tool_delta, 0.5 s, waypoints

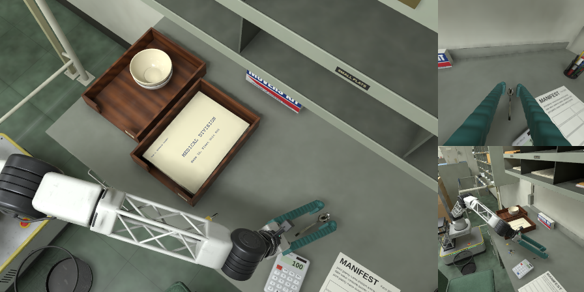R 330 1208 244, 66 67 35, 47 0 -89, 43. Camera 1279, 1 93 37, 100 -1 0

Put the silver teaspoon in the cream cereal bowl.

R460504518499500501500
